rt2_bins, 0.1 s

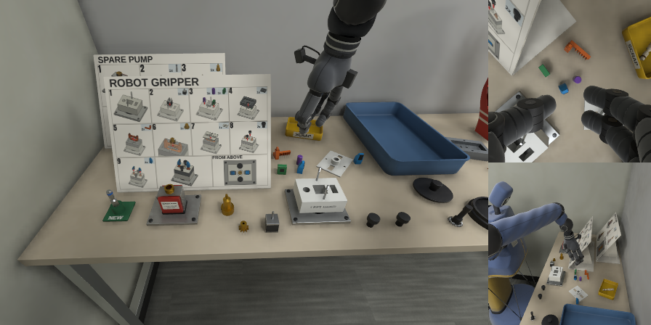R 624 -237 176, 22 5 -98, 66 -75 11, 29, tips 0 -27 177, 15 25 178, -15 25 178. Camera 139 -16 461, 77 -8 -64, -11 -99 0

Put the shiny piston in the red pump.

0 117 144 128 127 131 132 206 128 128 128 128 128 128 128 128 128
